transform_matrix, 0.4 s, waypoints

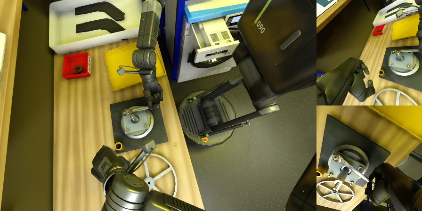R 431 35 98, 11 94 -33, -15 -31 -94, 0, tips 18 41 103, 19 52 107, 7 45 63, -11 43 56, -22 42 51. L 567 199 213, 0 0 -100, -70 71 0, 8, tips 17 -30 106, 18 -63 108, 6 -43 74, -10 -40 66, -21 -39 59. Base. Camera 412 222 710, -2 -31 -95, -97 23 -6
right matrix: 0.984 -0.145 0.108 0.431 -0.149 -0.314 0.938 0.035 -0.103 -0.938 -0.331 0.098; gripper: 0.000; thumb: 0.018 0.041 0.103; index: 0.019 0.052 0.107; middle: 0.007 0.045 0.063; ring: -0.011 0.043 0.056; little: -0.022 0.042 0.051
left matrix: -0.710 -0.704 -0.003 0.567 -0.704 0.710 0.000 0.199 0.002 0.002 -1.000 0.213; gripper: 0.008; thumb: 0.017 -0.030 0.106; index: 0.018 -0.063 0.108; middle: 0.006 -0.043 0.074; ring: -0.010 -0.040 0.066; little: -0.021 -0.039 0.059
base: 0.000 0.000 0.000

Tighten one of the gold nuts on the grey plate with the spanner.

right matrix: 0.968 -0.168 0.184 0.435 -0.228 -0.298 0.927 0.050 -0.101 -0.939 -0.327 0.099; thumb: 0.021 0.062 0.091; index: 0.025 0.029 0.087; middle: 0.007 0.045 0.064; little: -0.022 0.042 0.052
left matrix: -0.710 -0.704 -0.003 0.567 -0.704 0.710 -0.001 0.200 0.003 0.002 -1.000 0.213; gripper: 0.007; thumb: 0.017 -0.031 0.106
base: 0.000 0.000 -0.001
